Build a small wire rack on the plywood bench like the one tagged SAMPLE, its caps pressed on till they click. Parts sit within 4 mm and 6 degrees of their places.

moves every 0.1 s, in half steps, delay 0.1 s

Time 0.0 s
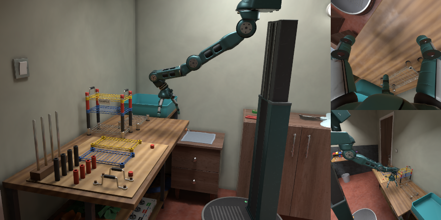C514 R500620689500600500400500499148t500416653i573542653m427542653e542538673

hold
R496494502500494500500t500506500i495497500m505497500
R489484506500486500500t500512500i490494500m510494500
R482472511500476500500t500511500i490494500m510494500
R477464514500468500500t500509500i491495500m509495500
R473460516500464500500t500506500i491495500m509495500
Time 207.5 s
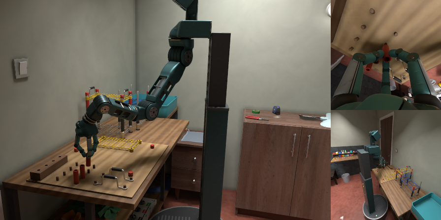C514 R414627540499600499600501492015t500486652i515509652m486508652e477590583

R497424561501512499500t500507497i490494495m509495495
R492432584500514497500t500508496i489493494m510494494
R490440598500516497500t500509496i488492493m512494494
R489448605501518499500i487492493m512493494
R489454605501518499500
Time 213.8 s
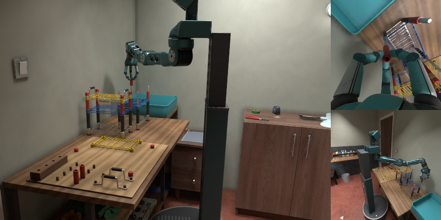C514 R436577767502600499518499402014t500486652i515508651m486508652e472535695

Ri488490492m512495494
R499502499t501508496i489491494m510496495
R499520499t501506497i491492495m508497496
R500542500t501505498i492493496m506498498
R500556500t501505498i493494496m505498498
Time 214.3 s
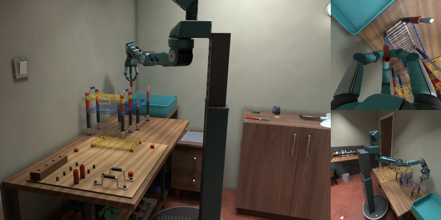C514 R436579767502600500518499402015t500486652i515509652m486508652e472536695

R500562500t501504498i494494496m505499498
R500564500501502499500i494494497m505499498
R500562500i495494497m504499498
R500554500i495495497m504499498
R500544500i495495497m504499498
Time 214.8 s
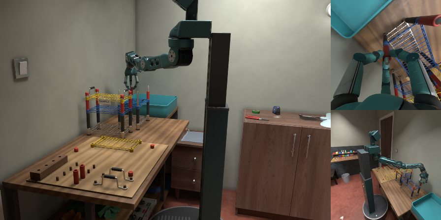C514 R436597767503600500517499402016t500486652i515509652m485508652e473544694

R501526499t500503499i495495498m504499499
Ri495495498m504499499
Ri495495498m504499499
Ri495494497m504499499
Rt500503499i496496498m503499499
Rt500501499i499499499m501500499
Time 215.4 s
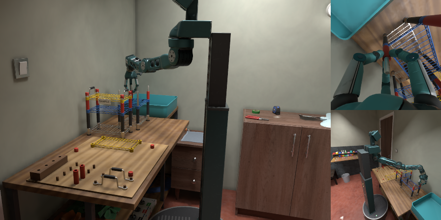C514 R436600767502600500517500402016t500485652i515509652m485509652e473546693

R500494500t500499500i501500500m499500500
R500474500i501501500m499501500
R499452501t500498500i502501500m498501500
R500436500t500497500i502501500m498501500
R500430497t500493500i505503500m495503500
R498428496499498499500t500490500i507504500m493504500
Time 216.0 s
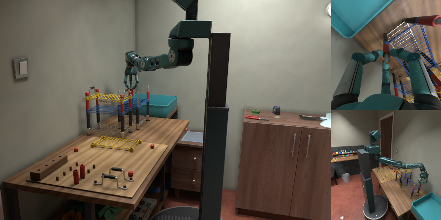C514 R436592767502600500517500402021t500483652i517510653m483510652e473543694

R494430489i505503500
R482438466499496501500t500495500
R472450441499492501500
R461468417499490499500
R452480401499488499500
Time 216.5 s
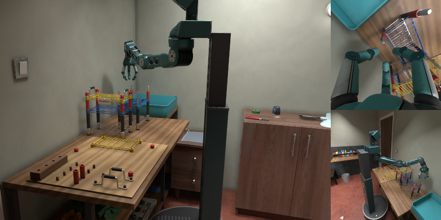C514 R433575760502600500521499402038t500473652i523514653m477514652e470542692

R450492394496488499500
R450496394496488499500
R450500394497488497500
R451502392497488497500
R451502392497486497500
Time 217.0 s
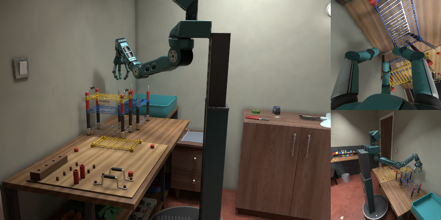C514 R419572731503600499532498405038t500472652i524514653m476514652e459556678

R451502392497486497500
R453502394497484497500
R455504394497484497500
R457506392499484499500
R460508392499482499500
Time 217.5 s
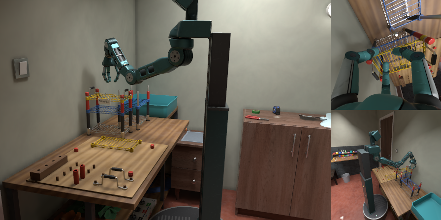C514 R408572705505600498544496410038t500472652i524514653m476514652e452561666

R464516390500480500500
R469522390500480500500
R476530391501480501500
R482534391503478503500
R488538390502478504500
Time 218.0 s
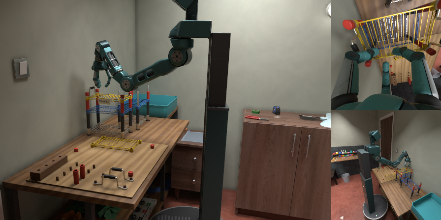C514 R400577677505600500558497419038t500472652i524514653m476514652e447569648

R493536390500478503500
R501538391500478503500
R503538391499476501500
R509538390500476500500
R512536390500478500500
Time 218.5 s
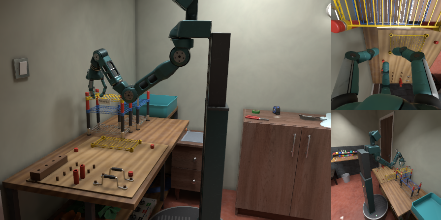C514 R399587648502600502574500433038t500472652i524514653m476514652e452581630

R515534390499478499500
R515532390496478499500
R515532390497480500500
R513534392497480500500
R513536392499478499500
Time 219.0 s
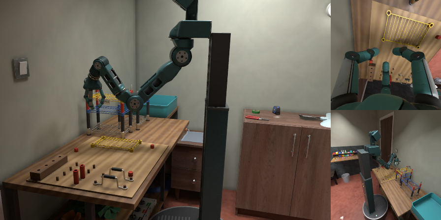C514 R402596619502600501586499449038t500472652i524514653m476514652e459588615

R512536390499478499500
R512538390497478500500
R510538392497478500500
R510538392499478501500
R510538392499480501500
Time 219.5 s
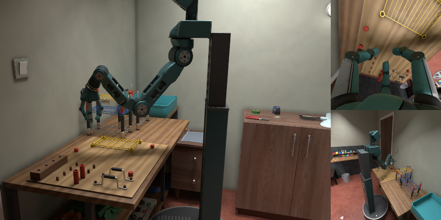C514 R406606590502600501594498467038t500472652i524514653m476514652e466592602

R509540390499480501500
R508540392497478500500
R506540393497478500500
R506540393499478501500
R508540392497480503500
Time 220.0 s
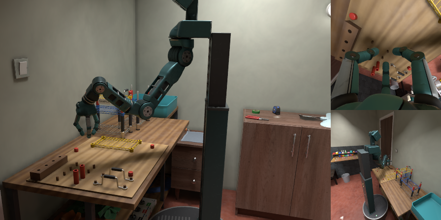C514 R408616562502600501599498486038t500472652i524514653m476514652e472591591

R508540392497480503500
R505540395499480501500
R504538402499480501500
R504530420499484501500
R504522445499488501500
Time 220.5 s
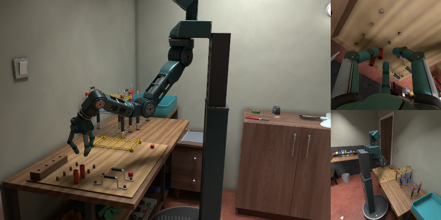C514 R410627534501600501600499504038t500472652i524514653m476514652e473585579

R501510472
hold
hold
hold
hold
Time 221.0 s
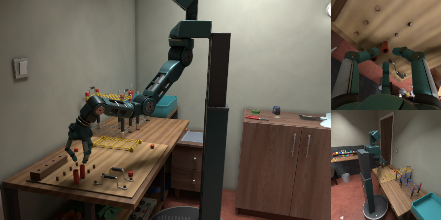C514 R411630527500600501600500510038t500472652i524514653m476514652e473582575

hold
R500518500t500505500i495497500m504498500
R499534499497500500500
R500542500t500505500m504498500
R499538501t500505500i495497500m504498500
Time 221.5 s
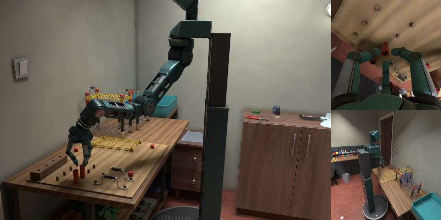C514 R411634526500600499600500509030t500477652i520511653m479512652e473583576

R500526500t500505500i495497500m504498500
R500512500t500505500i495497500m504498500
Rt500505500i495497500m504498500
Rt500505500i495497500m504498500
R500500500t500499500i499500499m502499500
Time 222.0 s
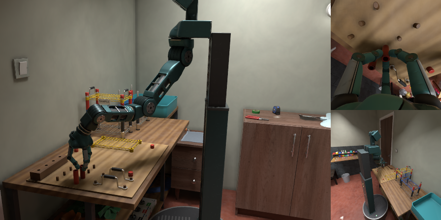C514 R411639527500600499600500509018t500483653i514508653m484509653e474584577

Rt500504498i494496496m505497497
Rt500508495i489493493m510494494
Rt500512494i485491491m513492492
R500496500i486492492m512493493
R500476500i487492493
R500452500
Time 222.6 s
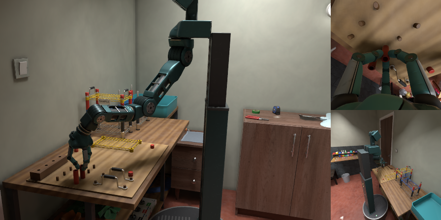C514 R411639527500600499600500509015t500484652i513507652m486508651e474584577

R499432501m511493494
R499424507500502500500
R494424524500508500500
R489430546501514499500
R480448573501524499500
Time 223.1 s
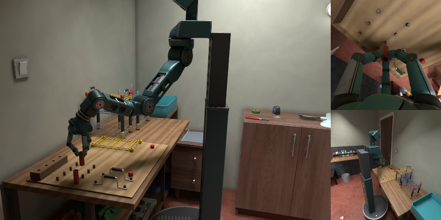C514 R410621530500600499600501506015t500484652i513507652m486508651e472582577

R475466595501532499500
R474486608501536499500
R475494604501536499500
R480502583503530500500
R484502558501520501500
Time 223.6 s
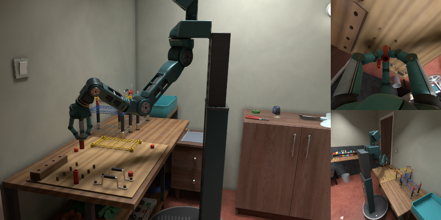C514 R404614552500600499598500480015t500484652i513507652m486508651e468586585

R492502530501510501500
Ri488491493m511493494
R500500500501500499500i488491493m511493494
Ri488491493m511492494
Ri488491493m511492494
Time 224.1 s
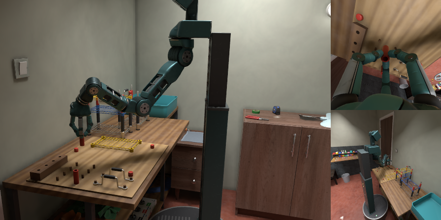C514 R402615560500600500596500471015t500484652i513507652m486508651e467586588

Ri488491493m511492494 B499500499
Ri488491493m511492494 B493500492
Ri488491493m511492494 B482500477
R503498503i488491493m510492494 B469501460
Ri488491493m510492494 B458502445
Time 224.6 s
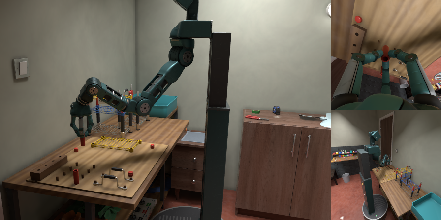C514 R403615563501600500595499468015t500484652i513507652m486508651e470586589

R507494504i488491493m510492494 B449503436
R504496501499502501500i488491493m510492494 B444504430
Ri488491493m510492494 B442504428
Ri488490493m510492494 B444504430
R499502499i488490493m510492494 B449503437
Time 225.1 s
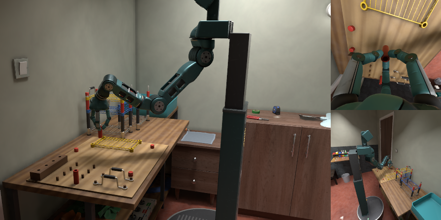C514 R419614591500600499585500447015t500484652i513507652m486508651e490587601

Ri488490493m510492494 B457502447
R497502500i489490493m510492494 B467501460
R496502499i489490493m510492495 B480501475
R496504499501498499500i489490493m510492495
R494504498i489490493m510492494
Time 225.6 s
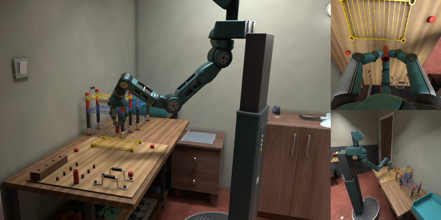C514 R437614608499600500574500433015t500484652i513507652m486508652e507587606

R494504500i489490493m510491494
Ri489490493m510491494
Ri489490493m510491494
Rt500512495i489490493m510491494
Ri489490493m510491494
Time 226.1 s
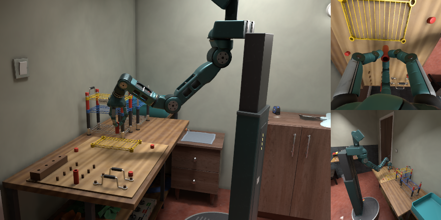C514 R436615607500600500574500433015t500484652i513507652m486508652e507587606

Ri489490493m510491494
Ri489490493m510491494
Ri489490493m510491494
Ri489490493m510491494
R509492514500504500500i489490493m510491494
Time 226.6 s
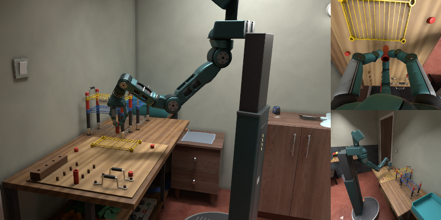C514 R436615608500600500574500433015t500484652i513507652m486508652e507587606

R520484534500508500500i489490493m510491494
R532476558500514500500i489490493m510491494
R541468574500518500500i489490493m510491494
R548462585500520500500i489489493m510491494
R549462589500520500500i489489493m509491494
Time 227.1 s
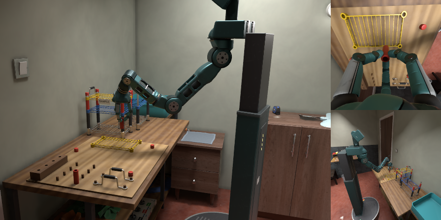C514 R442610618500600500568500427015t500484652i513507652m486508652e509589610

R548462591500520500500i489489493m509491494
R542462591501520499500t500512494i489489493m509491494
R537462594501520499500i489489493m509491494
R530460596501522499500i490489493m509491494
R523460598503522500500i490489493m509491494
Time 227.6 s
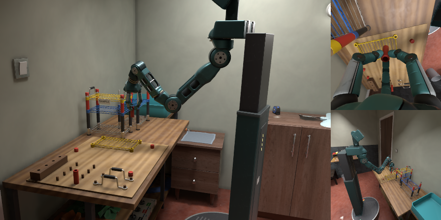C514 R453600642499600500553501416015t500484652i513507652m486508652e509589622

R516460600503520500500i490489493m509491494
R512460598503520500500i490489493m509491494
R509456599503522500500i490489493m509491494
R506450596504524501500i490489493m509491495
R504446592504526501500i490489493m509491495
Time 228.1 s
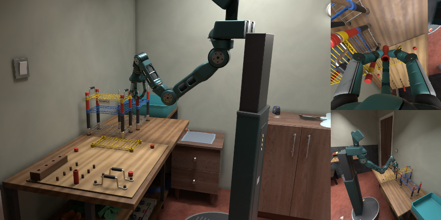C514 R457588670499600502534502406015t500484652i513507652m486508652e504579640

R499442585503530500500i490489493m509491495
R493440580501532501500i490489493m509491494
R487444569501536501500i490489493m509491494
R483452555500538500500i490489493m509491494
R481466542499536499500i490489493m509491494
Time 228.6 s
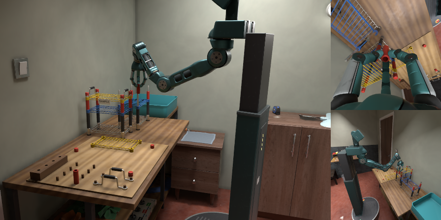C514 R456575690500600503509503400015t500484652i513507652m486508652e499565650

R481478534499536501500i490489493m509491495
R483494531499536501500i490489493m509491495
R488506529497534503500i490489493m509491495
R493510523499528501500i490489493m509491494
R495510517499522501500i490489493m509491494
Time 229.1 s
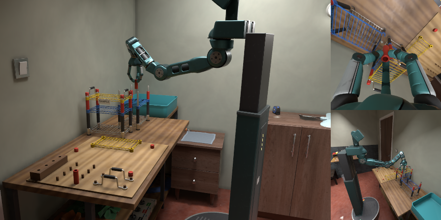C514 R452570699500600501476501403015t500484652i513507652m486508652e495551655

R499506510500514500500i490489493m509491494
Ri490489494m509491495
R500500500500500500500i490489494m508491495
Ri490489494m508491495
Ri490489493m509491495
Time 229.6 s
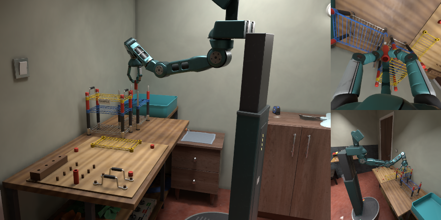C514 R451572702500600500466500406015t500484652i513507653m486508652e495548657

Ri490489493m509491495
Ri490489493m508491495
Ri490489493m509491494
Ri490489493m509491494
Ri490489493m508491494
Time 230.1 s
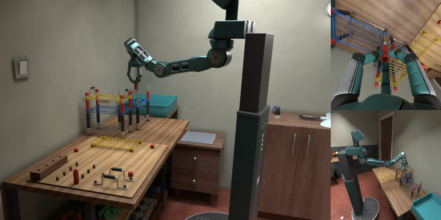C514 R451572702500600500466500406015t500484652i513507653m486508652e495548657

Ri490489493m508491495
R504502501i490489493m508491495
R511506502i490489493m508491495
R513508503499500499500i491489493m508491495
R512506505500500497500i491489493m508491495
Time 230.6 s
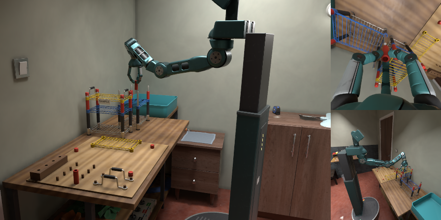C514 R452572702500600500466500406015t500484652i513507653m486508652e495549657

R507508504i491489493m508491495
R503512500i491489494m508491495
R500514500i491489494m508491495
R499516499i491489494m508491495
R500512500i491489494m508491495
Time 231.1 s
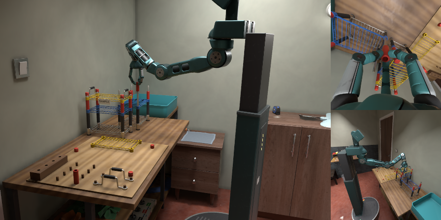C514 R454575702501600500466501406015t500484652i513507652m486508652e496551657

Ri491489494m508491495
Ri491489494m508491495
Ri491489494m508491495
Ri492489494m507491496
R500516500t500510495i493491495m504493497
R500536500t500508496i494493497m503494498
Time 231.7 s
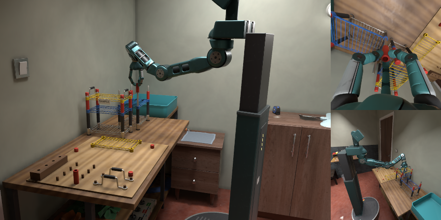C514 R454577702501600500466501406015t500484652i513507652m485508652e497553657

R500554500i495493497m503494498
R500560500t500507497i495494497m503495498
R501564499t500506497i495494497m503495498
R501564499i496494497m503495498
R500556500i496495497m502495498
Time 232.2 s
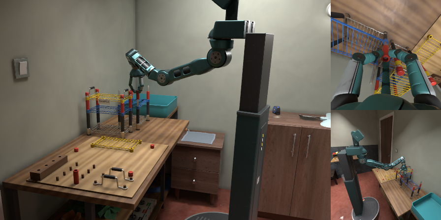C514 R454590702501600500466501406016t500484652i513508653m485509652e499560656

R500548500i496495497m502496498
R500532500i496495497m502496498
Rt500505498i496495498m502496499
Ri496495498m502496499
Ri496495498m502496499
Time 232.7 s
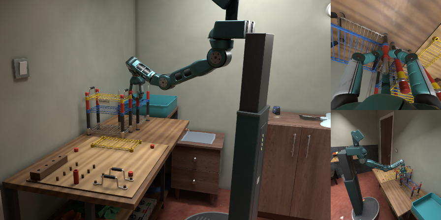C514 R454600702501600500466501406016t500484652i513508652m485509652e501565654

R500502500t500505498i497496498m502496499
Rt500502499i498498499m501498499
R500498500t500499500i501500500m499500500
R500484500
R500462500t500499500i502501500m498501500
R500442500t500498500i502501500m498501500
R500432500t500496500i503502500m496502500
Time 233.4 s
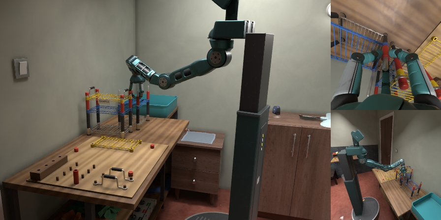C514 R454595702501600500466501406020t500482652i515509653m483510652e500562655

R500428500t500491500i509505500m492504500
R499426499500498500500m494503500
R491428484500492500500
R481432464501482499500
R471446445503472500500
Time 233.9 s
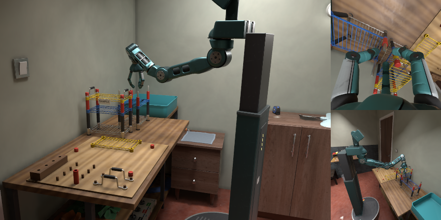C514 R453578701501600500468501405037t500473652i523513653m477513652e497554656

R463462430503466500500
R463478419501462499500
R464488414501460499500
R466496411500460500500
R469500408500462500500
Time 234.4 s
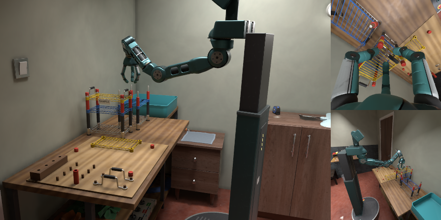C514 R445569683501600503499503400038t500473652i524514653m476514652e491554645

R471504403500462500500
R474510397500462500500
R478522395499462499500
R484536398499464499500
R486552405499466499500
